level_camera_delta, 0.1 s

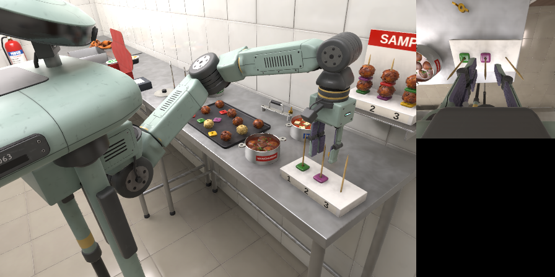R 251 418 578, 0 100 0, 51 0 -86, 37. Base. Camera 536, -5 52 85, 100 10 0

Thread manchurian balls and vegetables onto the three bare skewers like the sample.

R492443509500500500500 B500500500
